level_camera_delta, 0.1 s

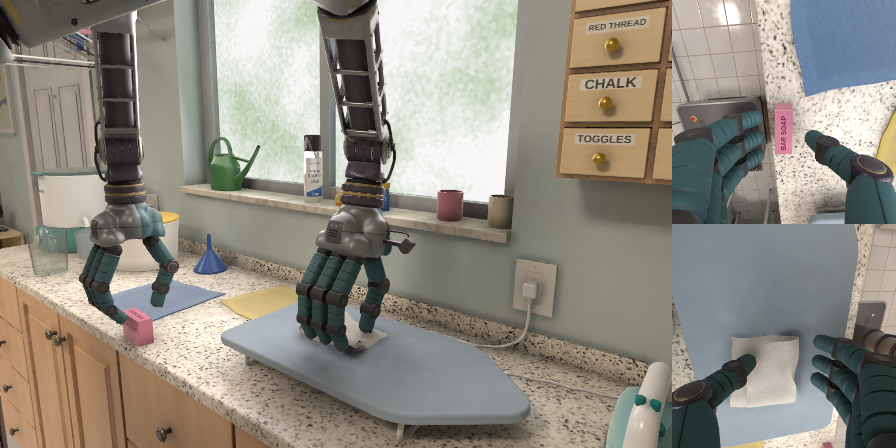R 23 376 864, -11 99 -12, -64 -16 -75, 96, tips 0 -63 232, 37 61 235, 0 61 235, -37 61 235. L -461 395 1034, 0 100 0, 70 0 71, 71, tips 0 51 232, 37 -49 234, 0 -48 234, -37 -49 235. Camera 485, 0 20 98, 100 0 0

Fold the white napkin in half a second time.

R508502497500500500502t500498500i500500500m500500500r500500500 L500500500500500500499t500500500i500501500m500500500r500501500
